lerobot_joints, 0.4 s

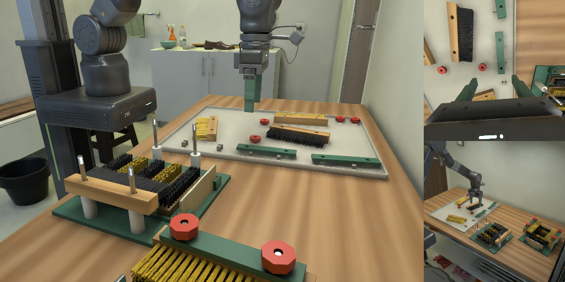R joints 8 45 83 0 53 -8, 570 -135 124, 0 0 -100, 1 -100 0, 77. Torso joints 434. Base. Camera 693 -799 301, -30 88 -38, 95 32 -1
{"j1.pos": 7.7, "j2.pos": 44.6, "j3.pos": 82.7, "j4.pos": -0.2, "j5.pos": 52.8, "j6.pos": -8.2, "grip.pos": 70, "t1.pos": 434.5, "forward.pos": 0.0, "left.pos": 0.0, "turn_left.pos": 0.0}

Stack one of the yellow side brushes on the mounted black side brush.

{"j1.pos": -2.2, "j2.pos": 48.8, "j3.pos": 78.8, "j4.pos": 0.2, "j5.pos": 52.3, "j6.pos": 0.0, "grip.pos": 70, "t1.pos": 434.5, "forward.pos": 0.0, "left.pos": 0.0, "turn_left.pos": 0.0}
